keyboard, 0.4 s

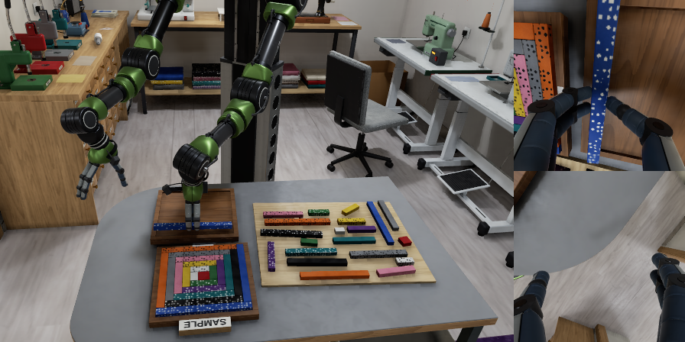R -445 732 1062, -7 98 -19, -62 -19 -76, 126, tips 0 -75 146, 12 74 147, -12 74 147. L -154 774 957, -1 99 -15, -11 15 98, 15, tips 0 16 145, 12 -16 147, -12 -16 147. Base. Camera 828, 2 52 85, 100 -4 0

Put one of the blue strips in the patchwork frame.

L> d4 f8 s2 x15 thumb 0 1 1 index 0 1 -1 middle 0 1 -1
